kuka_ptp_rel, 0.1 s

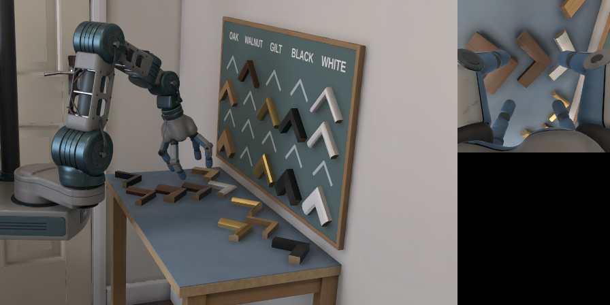R joints 42 -100 6 118 16 39 71, 455 179 95, 33 11 -94, 86 -44 25, 100, tips 0 -59 157, 59 0 157, 0 60 157, -59 0 157. Torso joints 462. Base. Camera 406 -1628 641, 9 96 -27, 100 -7 5

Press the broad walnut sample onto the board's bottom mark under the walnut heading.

PTP_REL {A1 -0.98, A2 1.74, A3 1.86, A4 -1.37, A5 -3.27, A6 2.98, A7 1.53}
GRIP(99.6)
